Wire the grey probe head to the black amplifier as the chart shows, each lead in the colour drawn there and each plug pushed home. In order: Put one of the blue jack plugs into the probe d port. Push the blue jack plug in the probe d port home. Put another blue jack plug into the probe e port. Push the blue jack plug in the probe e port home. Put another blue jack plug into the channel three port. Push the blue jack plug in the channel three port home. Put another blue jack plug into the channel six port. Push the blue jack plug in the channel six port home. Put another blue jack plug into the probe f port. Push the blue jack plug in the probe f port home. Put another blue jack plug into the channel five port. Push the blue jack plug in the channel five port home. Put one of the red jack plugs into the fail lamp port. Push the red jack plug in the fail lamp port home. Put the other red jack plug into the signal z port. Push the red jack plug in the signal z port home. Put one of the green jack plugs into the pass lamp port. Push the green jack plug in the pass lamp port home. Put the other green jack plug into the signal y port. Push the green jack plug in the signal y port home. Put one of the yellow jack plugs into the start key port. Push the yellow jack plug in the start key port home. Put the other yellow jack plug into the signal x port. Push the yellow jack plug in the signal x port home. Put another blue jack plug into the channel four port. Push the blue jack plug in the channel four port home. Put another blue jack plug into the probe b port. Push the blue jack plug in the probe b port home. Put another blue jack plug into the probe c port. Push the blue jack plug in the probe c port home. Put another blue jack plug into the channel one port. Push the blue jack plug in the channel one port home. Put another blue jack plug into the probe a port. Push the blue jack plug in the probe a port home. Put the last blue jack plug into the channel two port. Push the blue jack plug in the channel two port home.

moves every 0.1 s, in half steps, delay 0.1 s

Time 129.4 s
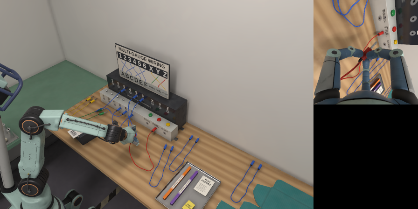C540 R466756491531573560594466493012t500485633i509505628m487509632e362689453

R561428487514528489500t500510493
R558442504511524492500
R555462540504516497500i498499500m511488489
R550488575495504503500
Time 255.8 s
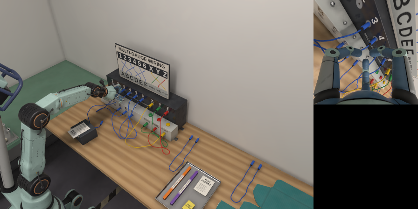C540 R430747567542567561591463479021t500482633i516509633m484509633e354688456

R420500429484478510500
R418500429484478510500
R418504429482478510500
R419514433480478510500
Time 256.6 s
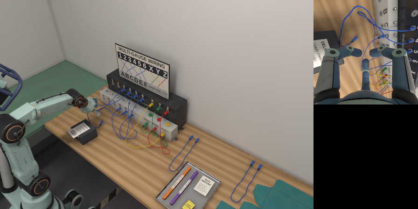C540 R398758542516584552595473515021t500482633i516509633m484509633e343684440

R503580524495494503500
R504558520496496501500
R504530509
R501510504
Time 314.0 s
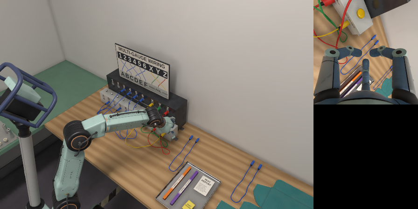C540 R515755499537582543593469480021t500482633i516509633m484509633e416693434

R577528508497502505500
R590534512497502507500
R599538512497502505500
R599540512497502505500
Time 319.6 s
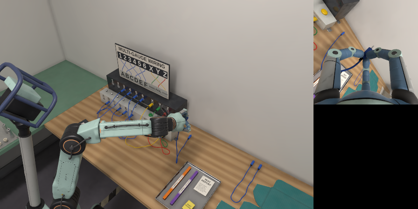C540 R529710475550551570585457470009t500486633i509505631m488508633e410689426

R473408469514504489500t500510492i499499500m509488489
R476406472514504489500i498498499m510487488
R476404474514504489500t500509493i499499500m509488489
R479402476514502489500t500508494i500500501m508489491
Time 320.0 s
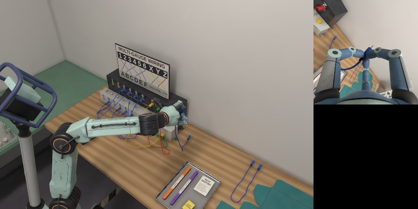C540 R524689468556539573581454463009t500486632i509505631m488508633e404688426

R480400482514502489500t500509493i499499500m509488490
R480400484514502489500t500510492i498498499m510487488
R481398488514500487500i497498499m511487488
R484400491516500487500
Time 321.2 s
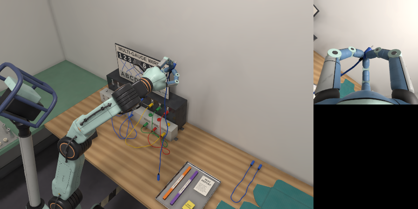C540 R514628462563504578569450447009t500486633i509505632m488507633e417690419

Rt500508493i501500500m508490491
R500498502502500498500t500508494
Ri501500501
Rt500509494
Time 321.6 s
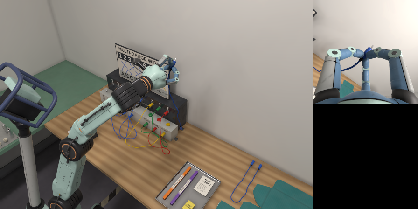C540 R514627462563503578568450447010t500486632i509505631m488507632e417690419

hold
hold
hold
hold
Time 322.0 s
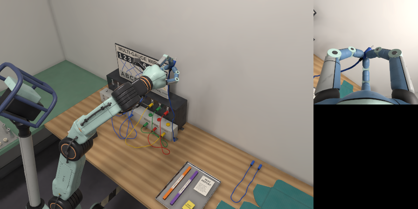C540 R514627462563503578568450447010t500486632i509505632m488507632e417690419

B500502500
B499506500
B498511500
R496500501 B497517500
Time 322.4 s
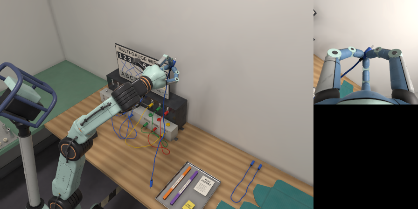C540 R513627462563503578568450447010t500486632i509505632m488508632e415690420

B496521500
B495525500
B494529500
B494532500
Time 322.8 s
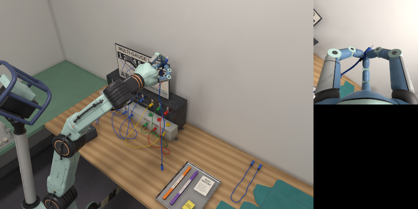C540 R504628467563503578568450447010t500486632i509505632m488508632e404690426

B494534500
B493536501
B493536501
B493536500
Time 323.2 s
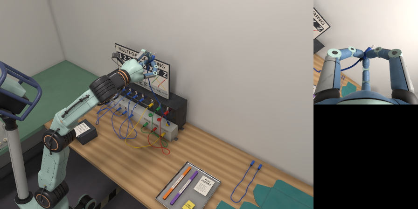C540 R490627474562503578569450447010t500486632i509505632m488508632e391690433

B494535500
B494534500
B494532500
B494529500
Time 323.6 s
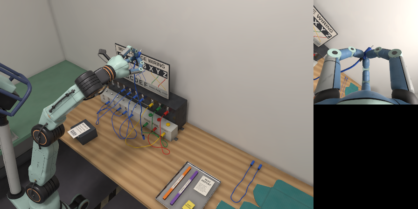C540 R477627482562503578569450447010t500486632i509505632m488508632e377690440

B495524500
B496520500
B497515500
B498511500
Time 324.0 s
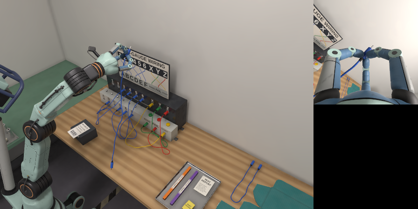C540 R467627486563503578568450447010t500486632i510505632m488508632e369690444

hold
hold
hold
hold
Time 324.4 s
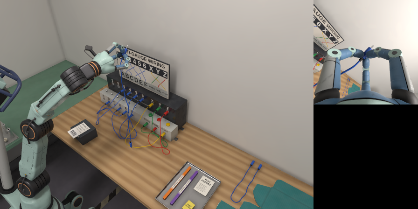C540 R466627487563503578568450447010t500486632i510505632m488508632e368690445

hold
hold
hold
hold
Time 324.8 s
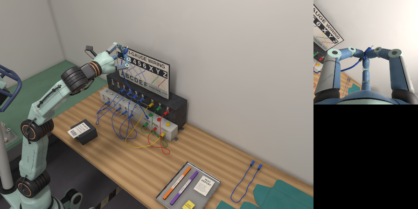C540 R466627487562503578568450447010t500486632i510505632m488508632e368690445

hold
hold
hold
hold
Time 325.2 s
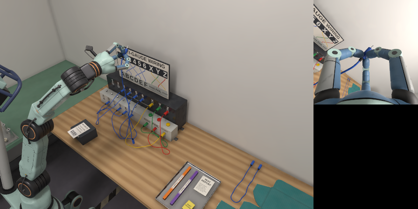C540 R466627487562503578568450447010t500486632i510505632m488508632e368690445

hold
hold
hold
hold
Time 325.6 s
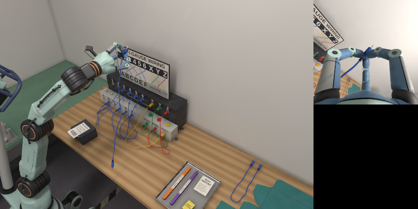C540 R466627487562503578568450447010t500486632i510505632m488508632e368690445

hold
hold
hold
hold
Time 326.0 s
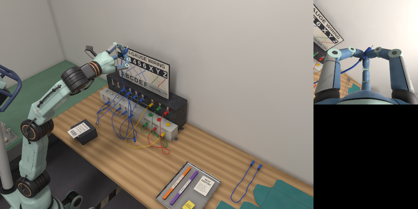C540 R466627487562503578568450447010t500486632i510505632m488508632e368690445

R481500518500492500500
R460500541500482500500
R444500557500476500500
R439500560500474500500
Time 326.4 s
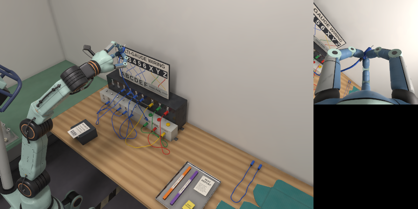C540 R460627493556503583573450453010t500486632i510505632m488508632e365689447

R433502563498472500500i499500500m508489491
R434502565498472500500t500510493i498500499m509488490
R436500566500472500500i496499499m510488489
R436500564500472500500i496498498m511487488
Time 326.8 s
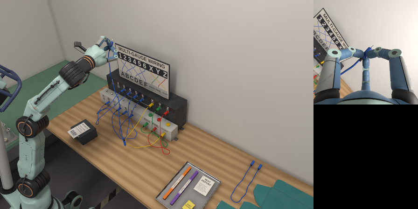C540 R445628508538503593581450469010t500486632i509505631m488508632e360688450

R434500565500470500500m510487489
R434500565500470500500
R436500564500474500500
R436500564500474500500i498499499
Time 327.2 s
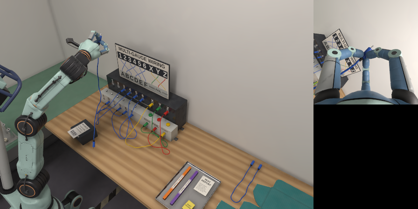C540 R430627522517503598585450486009t500486632i509505631m488507633e359688452

R434500565502476500500
R436500564502478502500
R432500565502480502500
R436500564504482499500
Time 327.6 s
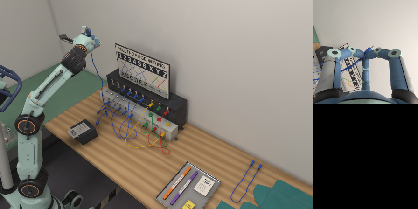C540 R415627537500501600587450500009t500486632i508505631m488507633e356688453

R436502564504484499500
R436502564506486501500i499499500
R434500565506486501500
R434500565506488501500
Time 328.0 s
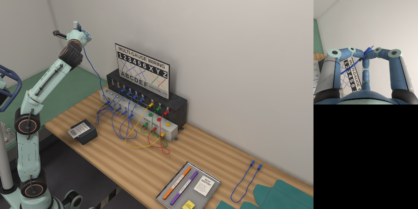C540 R400627552489497599586450508009t500486632i509505631m488507633e353687453

R438502566507490503500
R438500564507490503500
R436500566506488501500
R437502568506488501500
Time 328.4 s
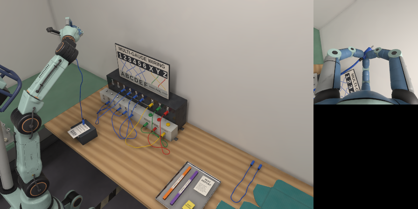C540 R385627566480492598586450513009t500486632i509505631m488507633e354688455

R437502568506490501500
R436502566509490502500
R437506568507488503500
R439512568502488502500
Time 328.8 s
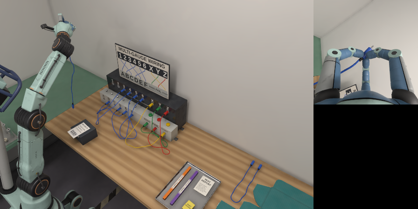C540 R371628581473487595585451518009t500486632i509505631m488507632e356690462

R438528566498488498500t499511492i500499501
R441544561491490496500
R456568544482492493500
R475588526474496491500t499509494m509489491
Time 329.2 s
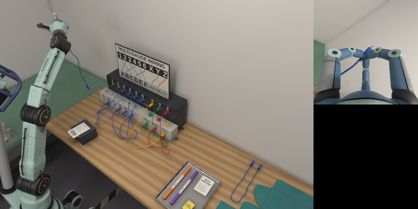C540 R357635595465492593583450526009t500486632i509505631m488507633e356693470

R495600503467500489500t499510492i499499500m510488489
R511600485467506489500m511487488
R523600471469512490500
R530592459474516491500
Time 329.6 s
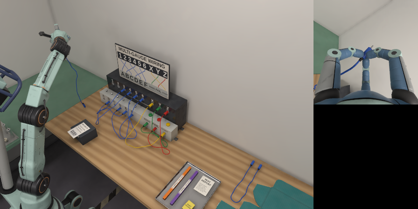C540 R357658594468515593580451536009t500486632i509505631m488507632e354689461

R536584449476522493500
R542580444480526494500
R542574438483528497500
R546572435484528499500
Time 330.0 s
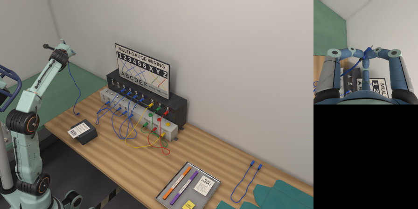C540 R366677583484530594583452529009t500486632i509505631m488507632e349685443

R547570433485530499500
R548568435485530499500
R548568435485530499500
R550568436486530501500
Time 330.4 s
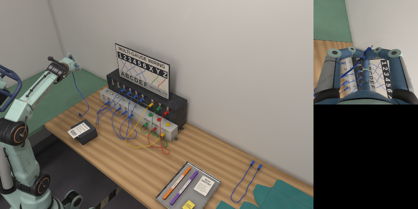C540 R376692569504539592588454515009t500486632i509505631m488507633e344685429

R550570434486532503500
R549570441486530503500
R544572464484530499500
R537580492481530498500
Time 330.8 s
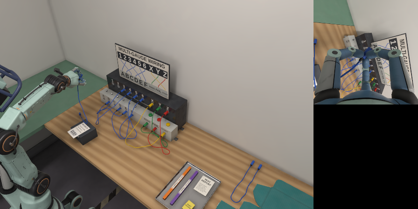C540 R387707555524548585590456500009t500486632i509505631m488507632e340685421

R532588524479528496500
R526590546477526497500
R524590556477524497500
R522590555477524497500
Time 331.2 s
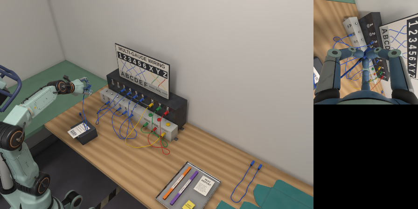C540 R394727560540559570588453490009t500486632i509505631m488506632e348685434

R523594552477522499500t499509494i500499500m509490490
R524594548482520500500t499510493i498498499m510489489
R525596544484516501500t500507496i501500501m507492493
R524598538486514503500t500508495i500499500m508491492
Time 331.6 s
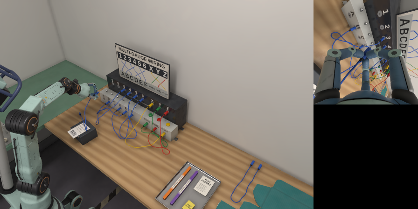C540 R399748571550569552585450484009t500486632i509505631m488507632e353688456

R527598531490510502500t499509494i498498499m510489490
R528598527492508502500t499511492i497498498m511489489
R527594521494506501500t499510493
R526584515496504501500
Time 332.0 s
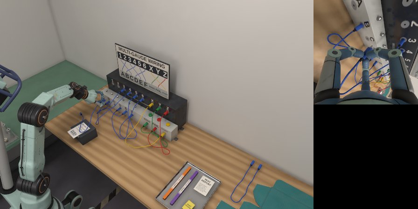C540 R406769577553573543585450481009t500486632i509505631m488507632e356694471

R526564505498504500500
R526546497498502500500t500509495i492496493m511494492
R516524497t500507496i493497495m509495494
Ri494497496
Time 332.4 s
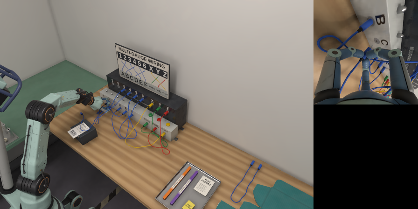C540 R411782578553575540585450480008t500487632i508504630m488507632e358697477

Rt500507496
Rm509493493
hold
hold
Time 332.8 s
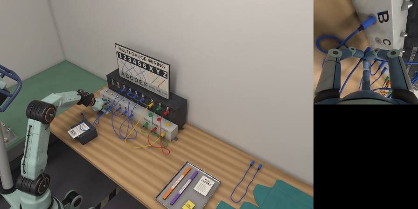C540 R411783578553574540584450480007t500487633i506503628m489508633e358697477

hold
R506498507
R511494514502500500500
R511494514
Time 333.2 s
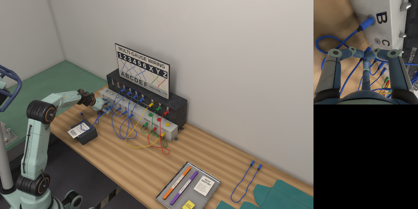C540 R412782579553574541584450480007t500487633i506503628m489508633e359697477

R508496511
R508498511
R508500509
R506500509i497498499m509493494
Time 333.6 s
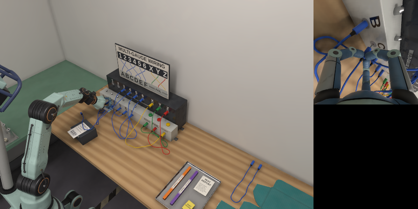C540 R414782582553574541584450480006t500487633i506503628m489508633e360699479

R506500507
R503500504
hold
R500500502
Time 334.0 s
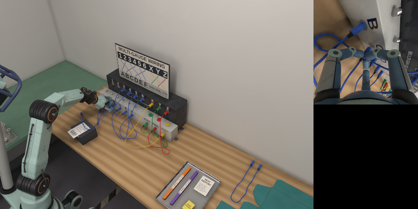C540 R415781582553574541584450480006t500487633i506503629m489508633e360699480

Rt500506496i498499499m508494494
R500502502502500498500
R502502502507500492500t500507496i497498499m509493493
R502504502510498490500t500508495i496498498m510493492
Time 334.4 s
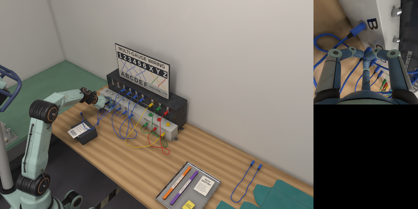C540 R415782583555572542583449479006t500487633i506503629m489508633e360699480

R505504503516498487500
R505506503519496484500
R503506504518496486500
R503504505514496491500
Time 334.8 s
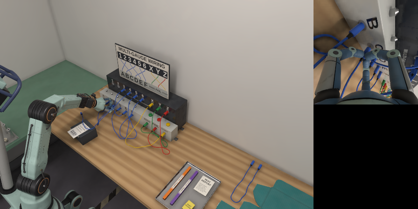C540 R416782583561560552578443474006t500487633i506503629m489508633e359698479

R501502504507498494500
hold
hold
hold
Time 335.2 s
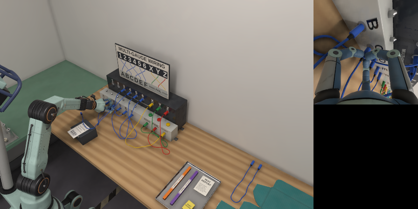C540 R415783583562557554577442473006t500487633i505503629m488508634e359698479

hold
R500500500t500507495i497498498m509493493
Rt500505497i500499500m506495495
Rt500500498i505503502m501498497
Rt500496500i509505504m497500499
Rt500495499i509506503m496501499
Rt500496500i506504502m496501500
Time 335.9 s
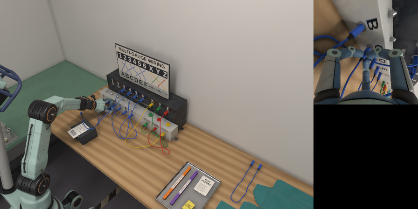C540 R416782583562557554577442473015t500484633i512507632m486508632e359698479

hold
Rm499500500
R498500498t500499500
R495502495498498502500
R492504491496498503500
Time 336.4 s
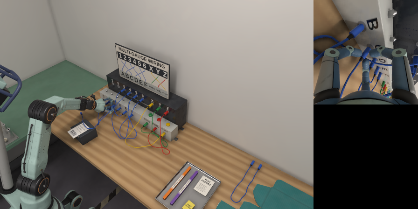C540 R415783583561557554577442473020t500482632i515509632m484509632e359698478

R494506489496498503500
R494508491496498503500
R497506495t500501500
R498502498
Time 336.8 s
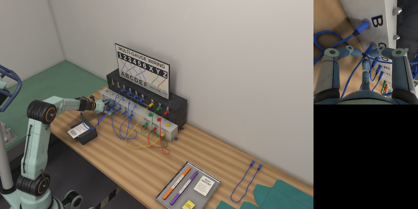C540 R414784581559560554579444476020t500481632i515509632m484509632e359697477

hold
Rt500505500i496497500m504498500
hold
Rt500504500i496497500m504498500
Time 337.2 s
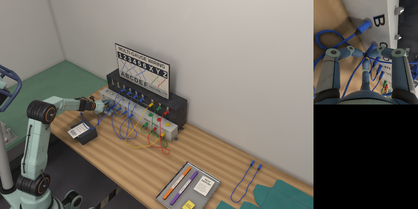C540 R413784581559560554579444476014t500486632i513507633m487507632e359697477

Rt500504500i499500500m504498500
Rt500504500i500500499m504498500
Rt500504500m504498500
Rt500504500m499500500
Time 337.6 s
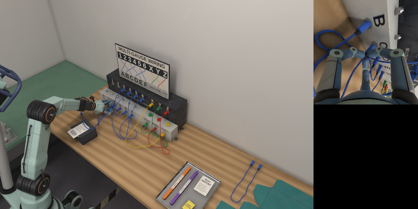C540 R413784581559560554579444476008t500490633i512507632m490506633e359697477

Rt500502499i496498499m503498498
Rt500505496i491495495m509495494
Rt500509493i487493491m514492490
Rt500506495i491495494m510494493
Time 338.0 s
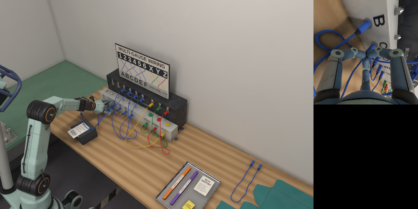C540 R413784581559560554579443476005t500491632i510506631m491505632e359697477

Rt500504498i495497498m506496496
Rt500504498i498499500m507495496
R502498502t500505497i497498499m507495495
R503494504t500506496i496498498m508494494
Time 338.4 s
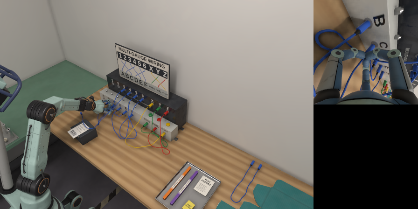C540 R413784581559560554579443476002t500491632i506504629m491506633e359697477

R505496505i495497497m509494493
R506498507t500507496m510494493
R508500511t500507495i494497496m511493492
R511500512t500508495i494496496
